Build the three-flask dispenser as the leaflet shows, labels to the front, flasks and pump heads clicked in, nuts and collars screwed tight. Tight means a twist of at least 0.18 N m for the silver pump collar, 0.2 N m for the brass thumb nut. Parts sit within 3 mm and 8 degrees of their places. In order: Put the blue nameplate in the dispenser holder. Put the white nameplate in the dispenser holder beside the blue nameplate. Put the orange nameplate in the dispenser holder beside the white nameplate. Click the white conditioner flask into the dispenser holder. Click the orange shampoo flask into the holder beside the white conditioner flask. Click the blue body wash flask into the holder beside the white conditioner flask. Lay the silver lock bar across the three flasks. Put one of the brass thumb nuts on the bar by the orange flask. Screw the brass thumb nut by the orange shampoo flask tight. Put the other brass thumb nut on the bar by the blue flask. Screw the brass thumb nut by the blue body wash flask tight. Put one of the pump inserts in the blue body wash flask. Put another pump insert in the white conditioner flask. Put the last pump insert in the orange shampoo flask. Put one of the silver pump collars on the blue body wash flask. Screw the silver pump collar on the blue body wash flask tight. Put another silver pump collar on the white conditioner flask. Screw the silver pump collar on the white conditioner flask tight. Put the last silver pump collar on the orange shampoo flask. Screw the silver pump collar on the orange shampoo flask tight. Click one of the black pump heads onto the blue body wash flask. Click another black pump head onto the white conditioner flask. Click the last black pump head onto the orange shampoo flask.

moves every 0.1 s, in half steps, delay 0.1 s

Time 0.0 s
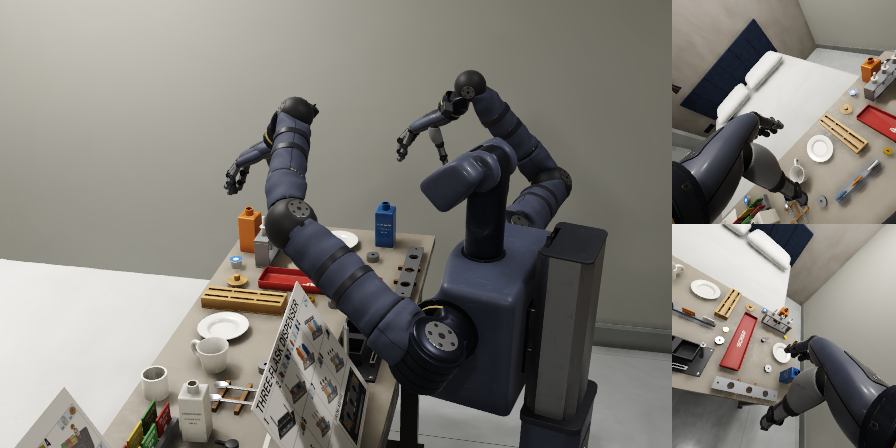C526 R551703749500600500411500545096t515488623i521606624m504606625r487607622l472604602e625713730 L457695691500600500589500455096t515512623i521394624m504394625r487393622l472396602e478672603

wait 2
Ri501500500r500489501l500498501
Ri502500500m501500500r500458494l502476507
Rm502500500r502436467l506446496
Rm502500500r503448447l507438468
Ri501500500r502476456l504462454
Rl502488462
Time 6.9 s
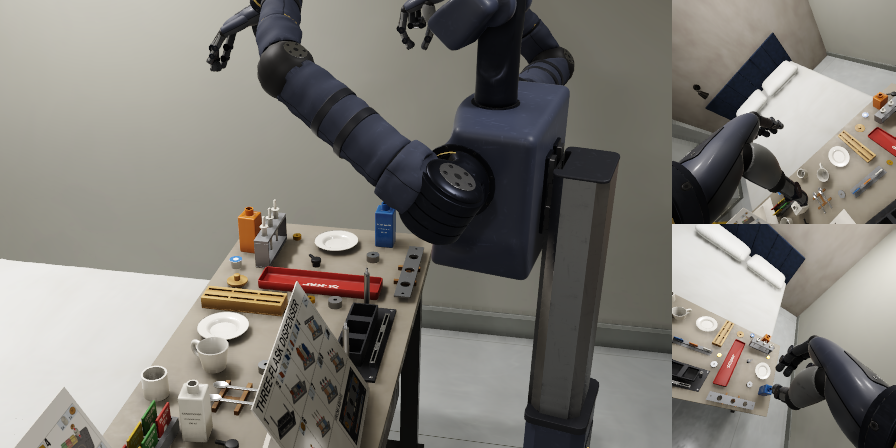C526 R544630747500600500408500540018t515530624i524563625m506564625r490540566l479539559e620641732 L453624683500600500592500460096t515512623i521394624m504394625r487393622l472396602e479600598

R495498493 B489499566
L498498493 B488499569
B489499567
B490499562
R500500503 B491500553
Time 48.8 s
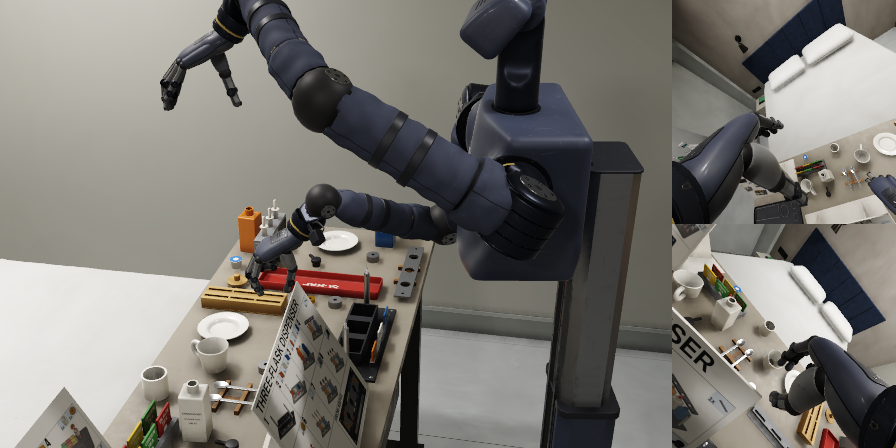C526 R461735654496600505401497490040t515519625i524574626m506574625r490540566l479539559e555715686 L439623632500600500600500495096t515512623i521394624m504394625r487393622l472396602e495600560

R394516452497474500500
R402520436497470500500
R421522417498468499500
R436524402498468499500
R453526392496466499500e432464456
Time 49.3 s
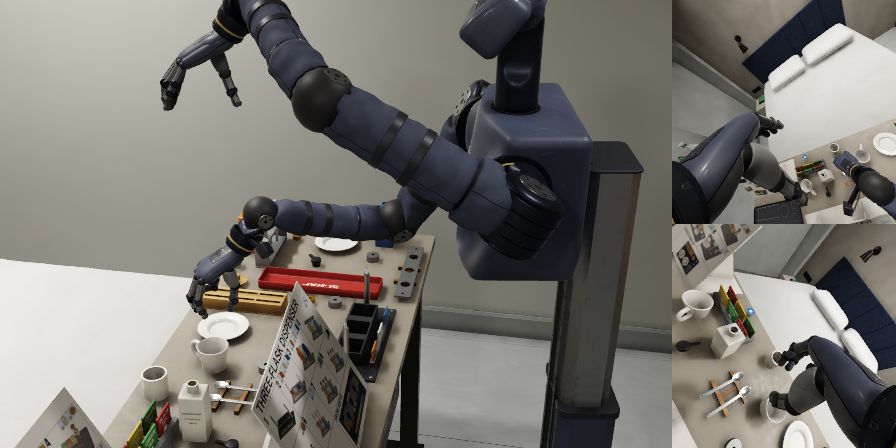C526 R435738641498600502405499468040t515519625i524574626m506574625r490540566l479539559e529708676 L439623633500600500600500495096t515512623i521394624m504394625r487393622l472396602e495600560

R465528389496466499500e438464456
R473532404498470499500
R481536421498474499500
R488540453497484500500
R497540479
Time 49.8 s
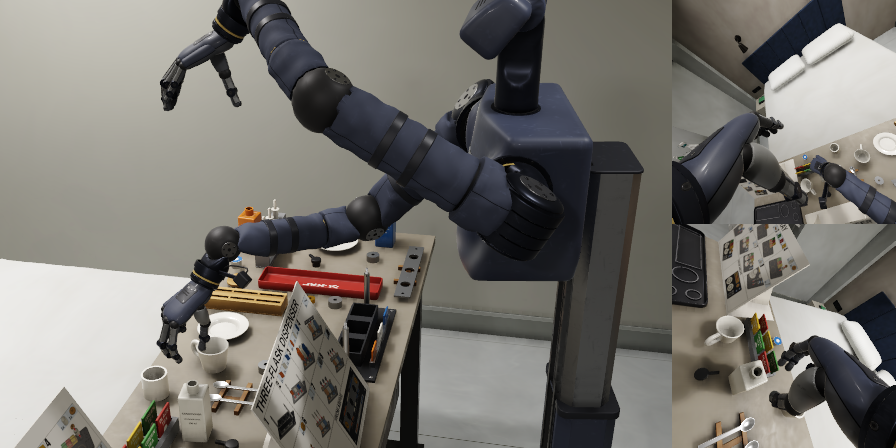C526 R424745614500600501419501441040t515519625i524574626m506574625r490540566l479539559e513698662 L439623632500600500600500495096t515512623i521394624m504394625r487393622l472396602e495600560

R501526496
R503510500500500500500
hold
hold
R505510491
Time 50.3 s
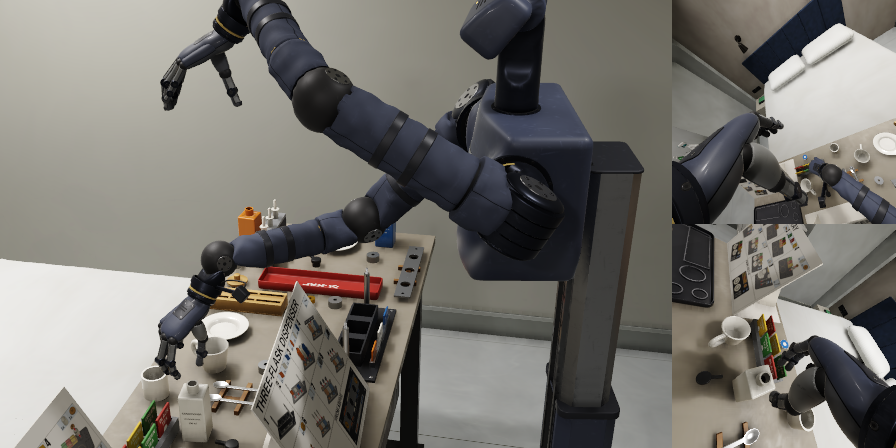C526 R423752610500600500422500437040t515519625i524574626m506574625r490540566l479539559e512698659 L439623633500600500600500495096t515512623i521394624m504394625r487393622l472396602e495600560

R509520486
R512528486
R509530489499500502500t500505500i500495500m500496500
R505530494t500513500i500487500m500488500
R503526497t500513500m500488500
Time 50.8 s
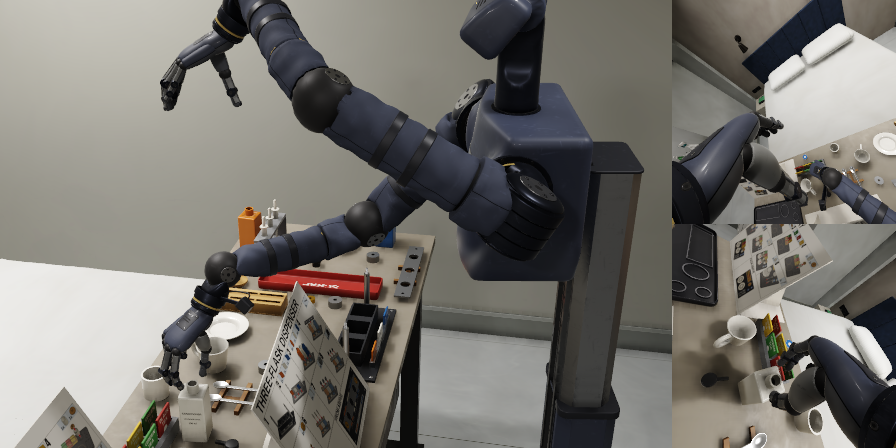C526 R425757607500600500422500437038t515520625i524573626m506574625r490540566l479539559e514700657 L439623632500600500600500495096t515512623i521394624m504394625r487393622l472396602e495600560

Rt500512500i500488500m500488500
R500504500t500504500m500494500
Rt501506498i499497499m500498499
Rt502517494i498494497m499495497r500500498l500500498
Rt503526490i498490496m499491495r500500497
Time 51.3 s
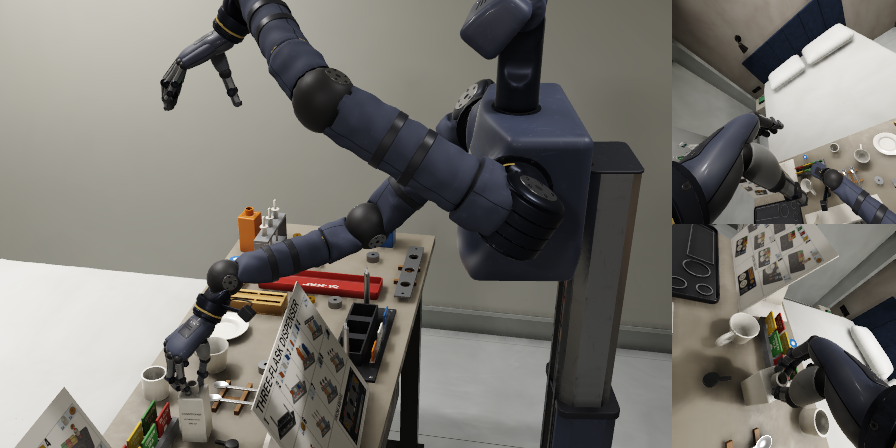C526 R425761607500600499422499437017t515529626i524561626m507562626r490540566l479539559e514700656 L440623632500600500600500495096t515512623i521394624m504394625r487393622l472396602e495600560

Rt503526489i498488495m499489494l501500497
Rt503526490i498486495m500487494r500500497
Rr500500497l501501498
R500496500l501500498
R500480500r500500497l500500498
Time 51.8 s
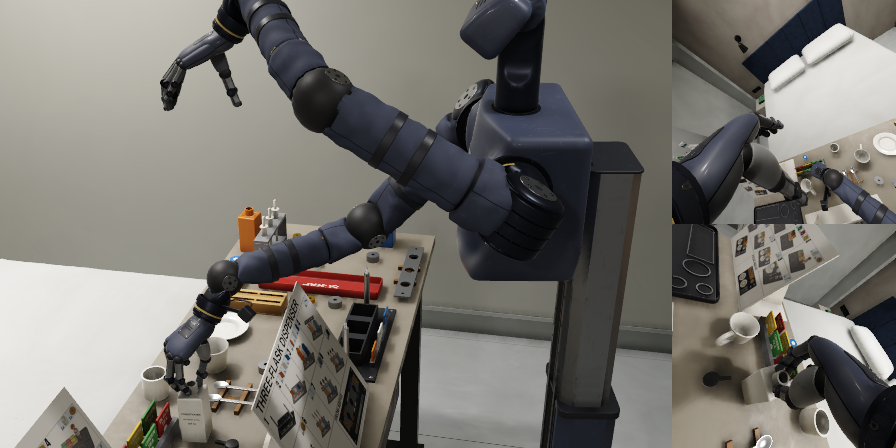C526 R425761607500600499422499437014t515532624i524561625m506562625r490540562l479539556e514700656 L439623632500600500600500495096t515512623i521394624m504394625r487393622l472396602e495600560

R500460503
R508446515500494500500r500501497l500500498
R521446534500486500500
R537462565500470500500
R550482589500458500500r500501498l500501499
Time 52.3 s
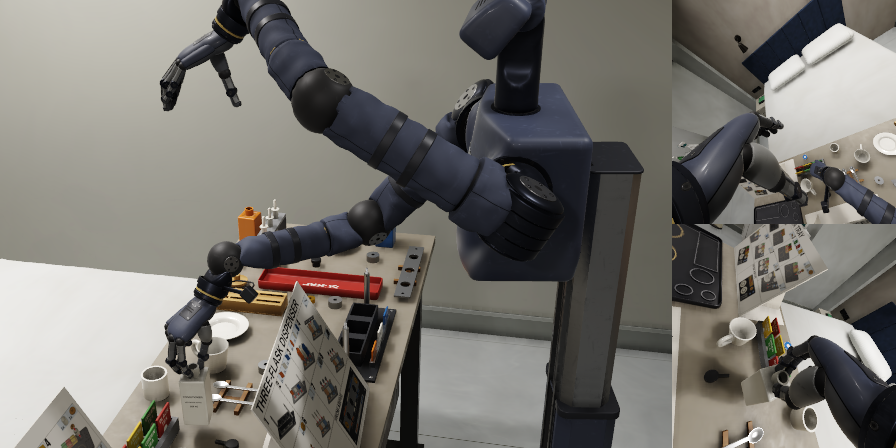C526 R426752609499600500424499435014t515532624i524561625m507562625r490540558l479539553e515701663 L439623632500600500600500495096t515512623i521394624m504394625r487393622l472396602e495600560

R557490603501452498500
R560490606500452497500
R564488604498454499500r500502499l500501499
R569490598498454499500
R576490593501454498500
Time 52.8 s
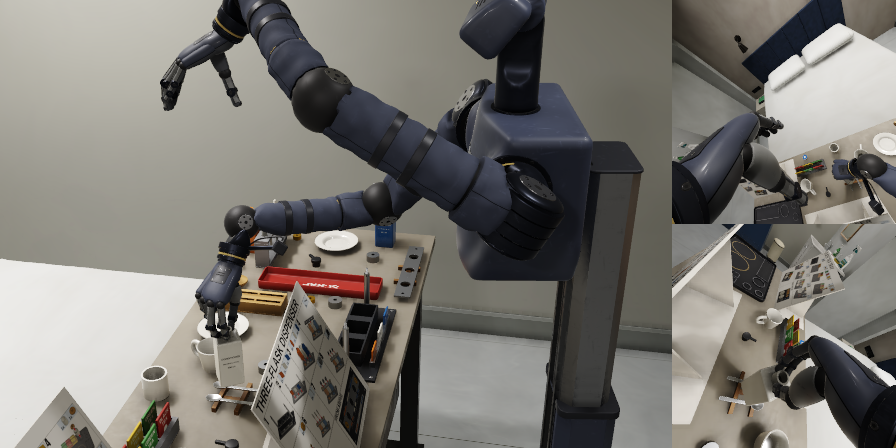C526 R442747637499600500459500409014t515532624i524561625m507562625r490542556l478541552e524701686 L439623633500600500600500495096t515512623i521394624m504394625r487393622l472396602e495600560

R581490590501454498500
R589492583498456499500
R593492579498456499500
R597492571500458497500
R601492567500460497500
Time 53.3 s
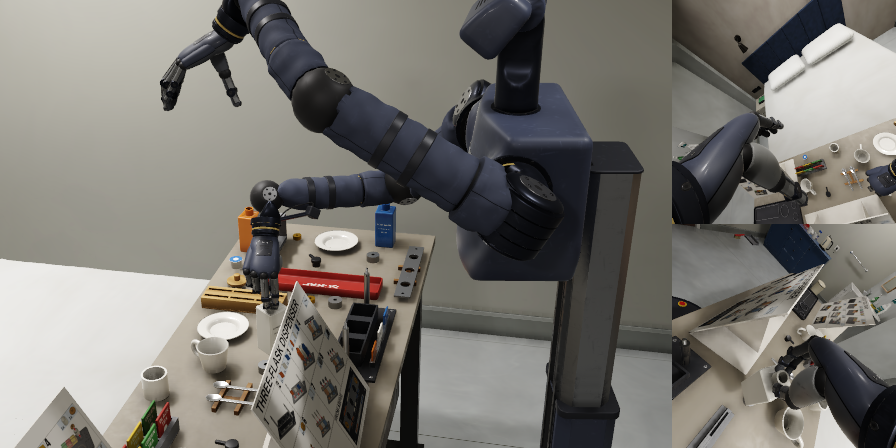C526 R462744658498600500495500400014t515532624i524561625m507562625r490543556l478541551e538697704 L439623632500600500600500495096t515512623i521394624m504394625r487393622l472396602e495600560

R605494562500460497500
R605492562501462498500
R603492564501462498500
R602494562500462497500
R590500552498466499500
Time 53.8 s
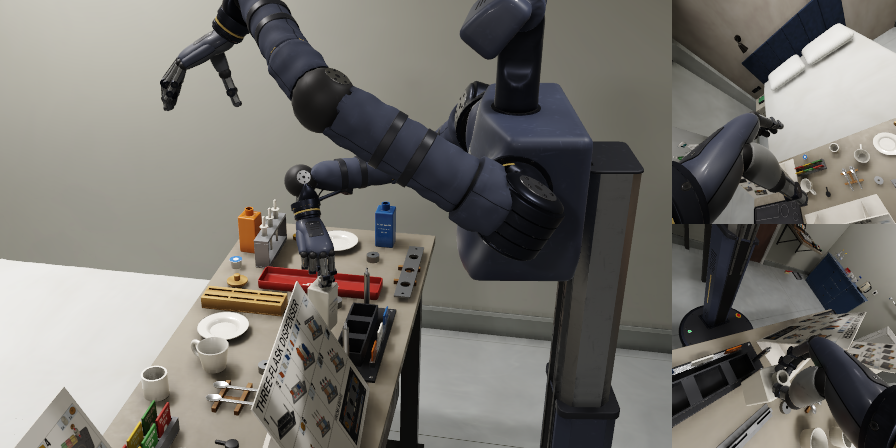C526 R492742678499600501535501406014t515532624i524561625m507562625r490543556l478541551e556688720 L439623632500600500600500495096t515512623i521394624m504394625r487393622l472396602e495600560

R573510544498472499500
R543524526500484497500
R519532511
R506524502
R500508500
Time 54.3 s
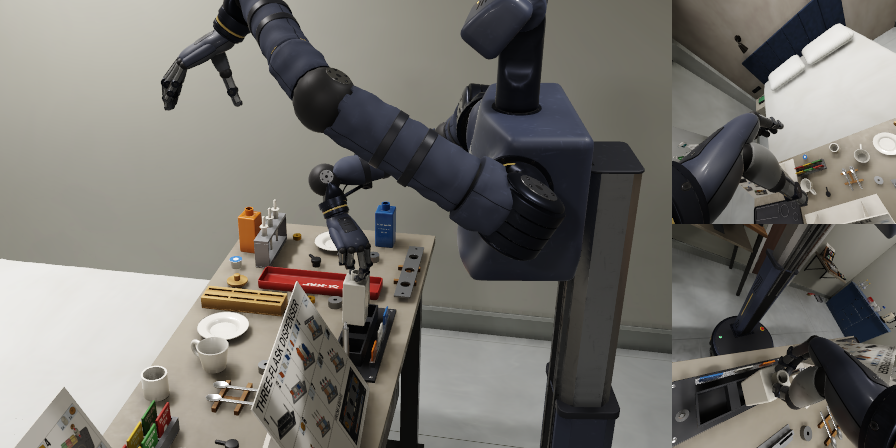C526 R508746688499600500553500415014t515532624i524561625m507562625r490543556l478541551e565681726 L440623632500600500600500495096t515512623i521394624m504394625r487393622l472396602e495600560

hold
hold
R503502500
R504506498500502500500
R504510498
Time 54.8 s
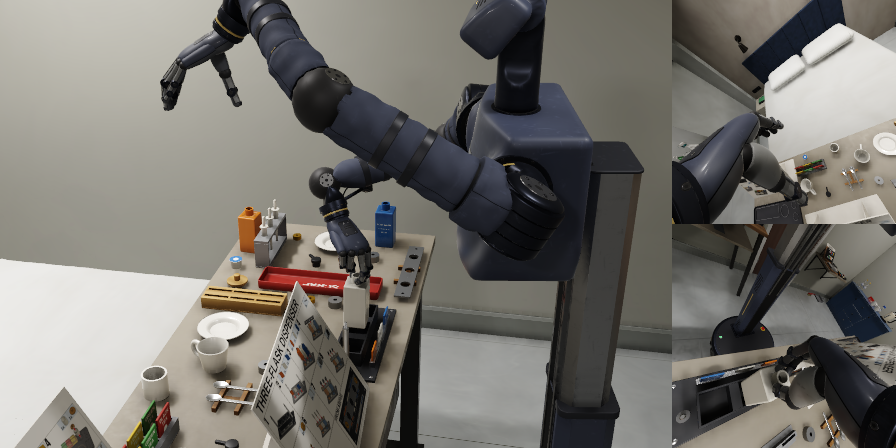C526 R509747688500600500553500415014t515532624i524561625m507562625r490543556l478541551e565682725 L439623632500600500600500495096t515512623i521394624m504394625r487393622l472396602e495600560

R501512498
R500514500
R499514502
R497514500498500499500
R496512502498500496500
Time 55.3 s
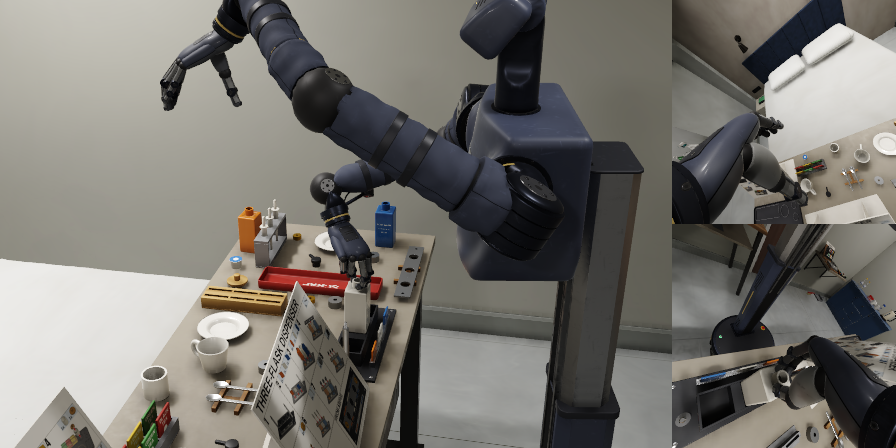C526 R509750688500600500552500415014t515532624i524561625m507562625r490543556l478541551e566683725 L439623632500600500600500495096t515512623i521394624m504394625r487393622l472396602e495600560

R497508500
hold
hold
hold
R500512500
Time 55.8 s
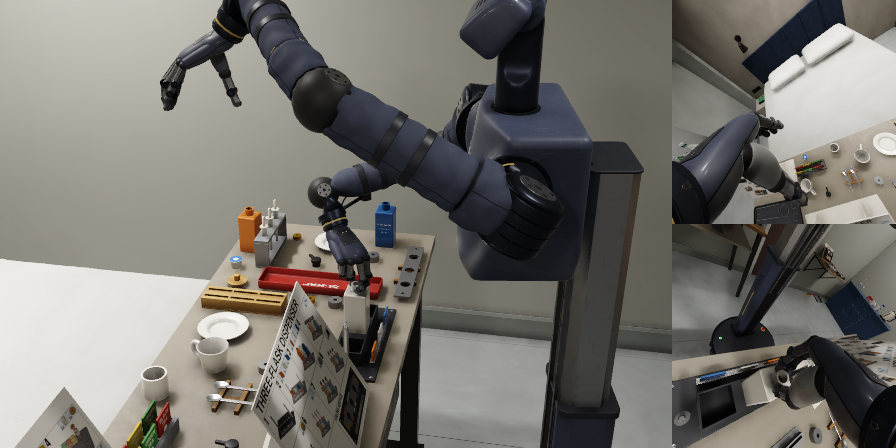C526 R508753688502600499552498415014t515532624i524561625m507562625r490543556l478541551e564685723 L439623632500600500600500495096t515512623i521394624m504394625r487393622l472396602e495600560

R500528500
R500532500
R500528500
R500526500
R503524500
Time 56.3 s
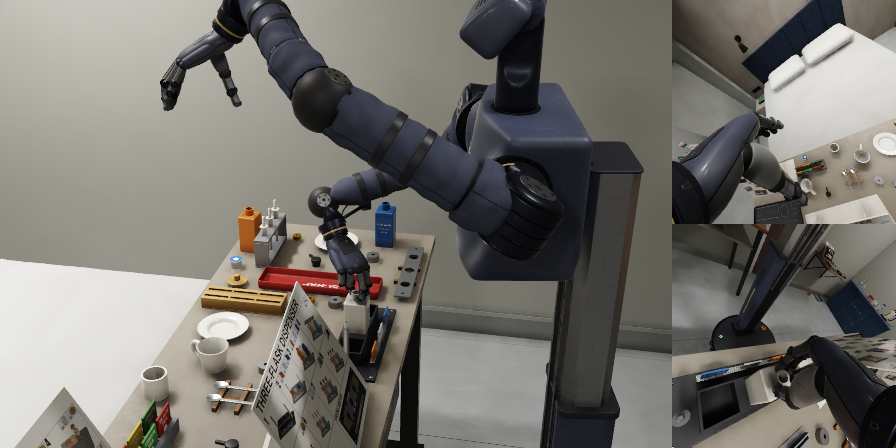C526 R508759688502600499552498415014t515532624i524561625m507562625r490543556l478541551e564688721 L439623632500600500600500495096t515512623i521394624m504394625r487393622l472396602e495600560

R504524501
hold
hold
R502514501
R502506501
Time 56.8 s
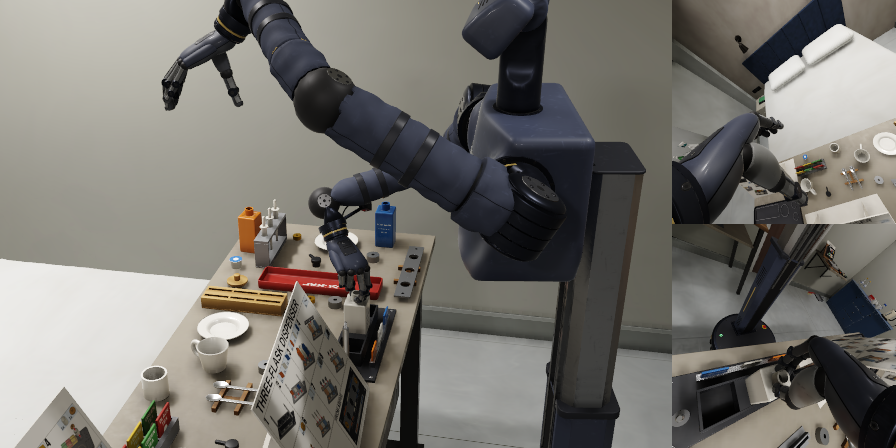C526 R508759688501600499552499415014t515532624i524561625m507562625r490543556l478541551e563688721 L440623632500600500600500495096t515512623i521394624m504394625r487393622l472396602e495600560

R502498501
R502494501
R500494500
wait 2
R500498500t501513496i499493498m499493497
Rt500501500i500499500m500499500
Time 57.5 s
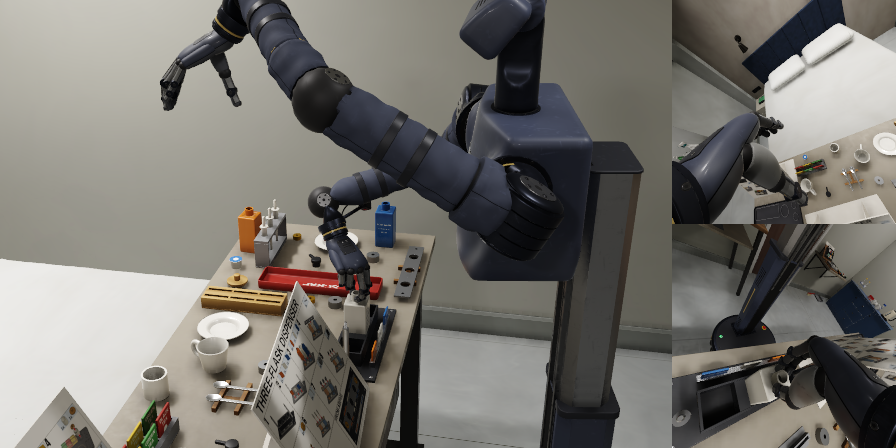C526 R508759688502600499552498415015t515532624i524562626m506562625r490543556l478541551e564688721 L439623632500600500600500495096t515512623i521394624m504394625r487393622l472396602e495600560

Rt500498500i500502500m500501500
R500500500t500497500i500503500m500503500
Rt500497500i500504500m500504500
Rt500493500i500508500m500508500r500499502l500499501
Rt500493500i499508500m500508500r500497503l501497503
Rt500494500m500505500r500498506l501498505
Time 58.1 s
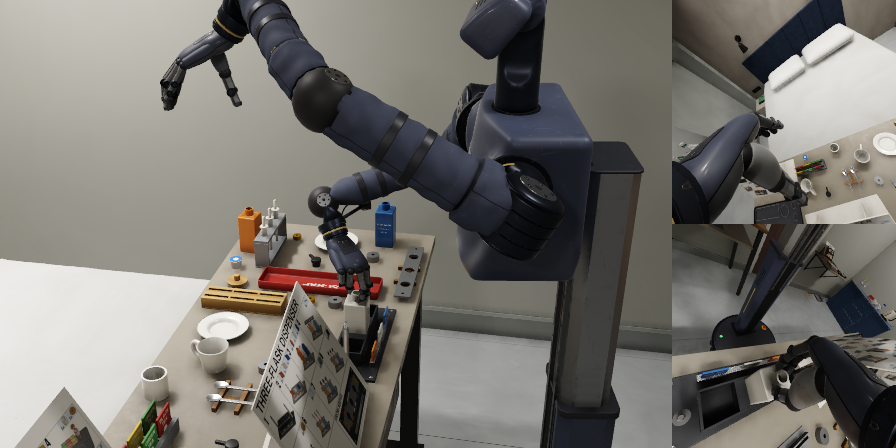C526 R508759688502600499552498415023t515528624i525566626m506566626r490543556l478541551e564688721 L439623632500600500600500495096t515512623i521394624m504394625r487393622l472396602e495600560

Rr500499504l501499503
Rr500500503l500500502
R501496498r500500502l500501503
R501484498
R500466500r500500502l500501503
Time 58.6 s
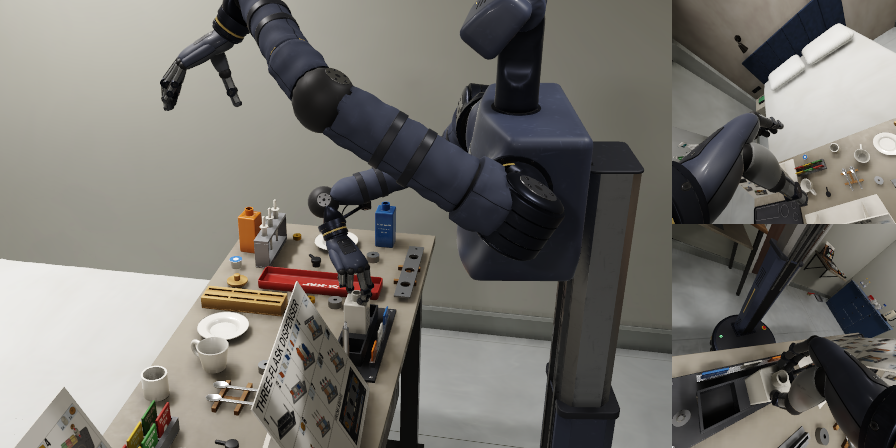C526 R508759688502600499552498415036t515521624i524573626m506573626r490540562l478539556e564688721 L439623632500600500600500495096t515512623i521394624m504394625r487393622l472396602e495600560

R502446501r500500502l500500502
R502432501
R501424498r500500502
R498420499
R498414499
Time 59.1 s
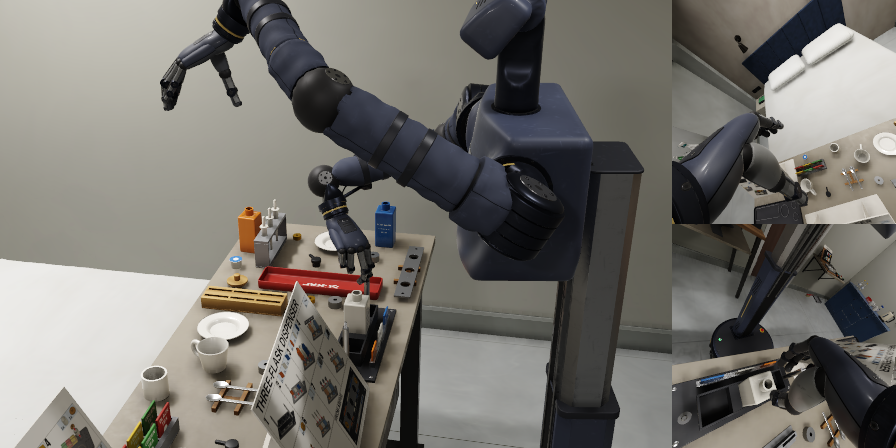C526 R509743688501600499552498415036t515521624i524573626m506573626r490540565l478539559e565680726 L439623632500600500600500495096t515512623i521394624m504394625r487393622l472396602e495600560

R500410500
R500412500
R500420500
R500440500
R500462500
